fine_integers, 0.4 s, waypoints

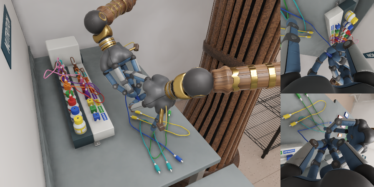R 566 85 1070, -17 66 -73, 57 67 47, 0, tips 0 -9 180, 11 0 179, 0 10 180, -10 0 179. L 560 104 1039, 26 -72 -65, 94 34 0, 8, tips 0 14 162, 124 0 174, -2 -14 163, -120 0 176. Base. Camera 861 629 1562, -40 -67 -63, -86 51 1
56553,8510,107010,-7135,-25297,-8916,29,0,-941,17977,1092,6,17934,-46,1048,18027,-984,-28,17927,56045,10372,103875,13609,19280,-6257,843,0,1392,16240,12387,-2,17436,-167,-1411,16258,-12032,-22,17577,0,0,0

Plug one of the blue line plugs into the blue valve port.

56545,8580,107029,-7133,-25293,-8922,0,0,764,16974,-1111,7,16533,47,-1454,16432,1219,-26,16526,56055,10368,103871,13621,19290,-6237,1928,0,2114,16137,13024,-2,16988,-57,-2123,16152,-12832,-22,17077,0,2,3
